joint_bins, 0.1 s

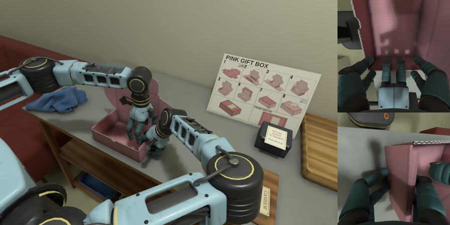R joints 99 47 -113 101 113 -52 -46, 479 -103 25, 0 46 -89, 2 89 46, 13, tips 19 -17 130, 19 13 130, -19 14 130, -19 -15 129. L joints 96 -2 -92 67 96 -90 -111, 479 -79 101, 0 0 -100, 100 -1 0, 80, tips 19 48 131, 19 -48 131, -19 -49 131, -19 48 131. Torso joints 603. Base. Camera 63 -389 614, 70 34 -63, 48 -88 5

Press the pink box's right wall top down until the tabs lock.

128 128 128 128 128 128 128 24 128 128 128 128 128 128 128 128 128 128 128 128 128 128 128 128 128 128 128 183 128 128 128 128 128 128 128 128 128 128 128 128 128 128 128 128
